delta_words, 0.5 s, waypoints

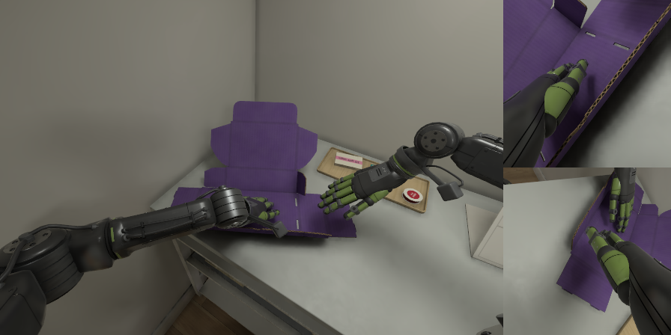R 280 477 347, 19 98 0, -98 19 8, 30, tips 56 104 75, 27 143 97, 5 154 102, -18 145 97, -40 123 85. L 5 572 347, -5 100 -8, -43 -9 -90, 30, tips 55 -104 74, 27 -143 97, 4 -153 101, -17 -145 98, -40 -123 85. Base. Head -15 44. Camera 571, 0 69 73, 100 0 0

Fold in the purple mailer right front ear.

R left 13 down 28 near 91 tipnear 1 tipright 4 close 1t500499501i499500500m499499500r500500500l500500500 L left 3 down 15 near 7 tipnear 6 cw 1 tipleft 2 close 15t500500500i500500500m507523520r500500500l500500500 B500500500 E501500
